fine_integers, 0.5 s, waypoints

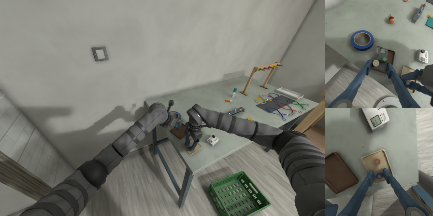R 502 -266 21, 0 0 -100, -98 -18 0, 27. L 624 -202 92, 39 -48 -79, -77 -64 1, 43. Camera 105 -18 641, 78 -16 -60, -20 -98 0
50225,-26634,2115,-24149,20053,19,2670,62355,-20183,9206,24751,-11528,8510,4340

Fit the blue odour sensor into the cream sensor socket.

50228,-26636,2063,-24144,20055,13,0,62351,-20191,9236,24745,-11513,8523,3355
